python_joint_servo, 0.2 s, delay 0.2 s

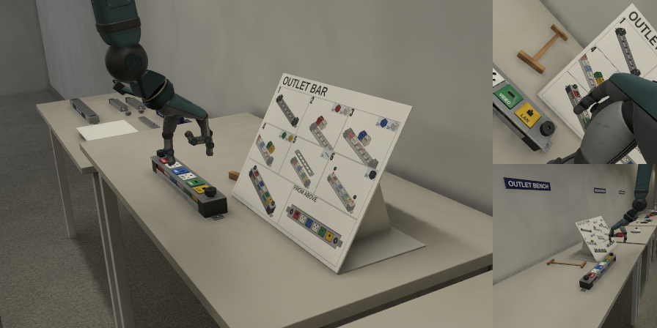R joints 54 47 127 -31 0, 344 -363 992, 0 0 -100, 59 -81 0, 47, tips 15 4 124, 15 89 125, 6 43 74. Torso joints 860. Base. Camera -746 -593 1343, 94 10 -32, 9 -99 -6
arm.servo_j([0.938, 0.815, 2.222, -0.545, -0.002])
arm.gripper.move(0.047)
arm.move_thumb(0.015, 0.004, 0.124)
arm.move_index(0.015, 0.089, 0.125)
arm.move_middle(0.006, 0.043, 0.074)
torso.move(0.860)
base.move(0.000, 0.000, 0.000)

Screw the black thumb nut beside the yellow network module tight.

arm.servo_j([0.940, 0.753, 2.280, -0.536, -0.002])
arm.gripper.move(0.048)
arm.move_thumb(0.014, 0.003, 0.124)
arm.move_index(0.016, 0.090, 0.125)
arm.move_middle(0.006, 0.044, 0.073)
